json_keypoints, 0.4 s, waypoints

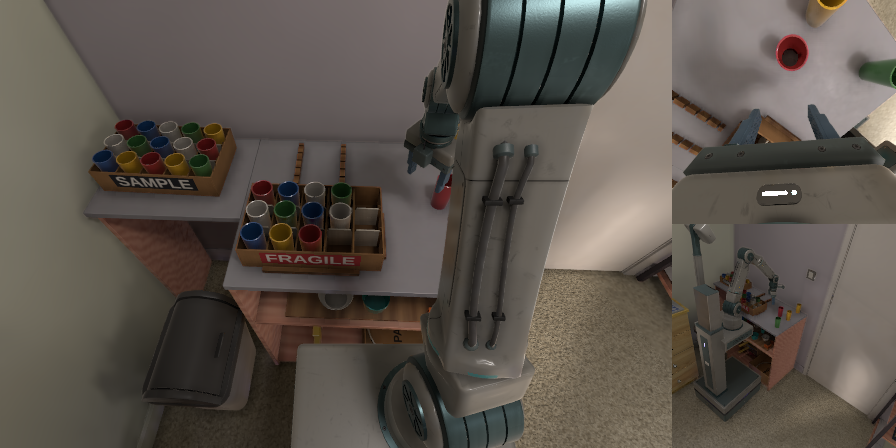R 511 -51 145, 7 -7 -100, -74 -68 -1, 68. Base. Head 0 54. Camera -4 150 685, 58 0 -81, 0 -100 0
{"arm": {"points": [503.0, -43.0, 264.3, 543.5, -21.3, 145.1, 479.2, -80.6, 144.6]}, "base": [0.0, 0.0, 0.000], "head": [0.000, 0.950]}

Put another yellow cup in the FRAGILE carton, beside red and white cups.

{"arm": {"points": [556.3, -203.5, 257.6, 588.9, -174.2, 137.6, 524.6, -233.6, 137.6]}}
